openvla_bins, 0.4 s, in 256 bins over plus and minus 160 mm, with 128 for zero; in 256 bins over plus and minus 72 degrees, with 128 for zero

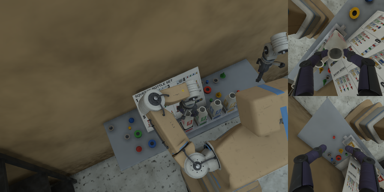R 629 -116 1343, 13 43 89, -37 86 -36, 45, tips 0 -31 146, 0 30 147. L 241 98 1354, 13 44 89, -92 -28 27, 30, tips 0 23 145, 0 -24 146. Base. Camera 2286, -13 -44 -89

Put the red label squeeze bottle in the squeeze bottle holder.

128 128 128 128 128 128 92 128 128 128 128 128 128 132 141 155 128 128 128 31 128 128 128 128 128 128 128 128 128
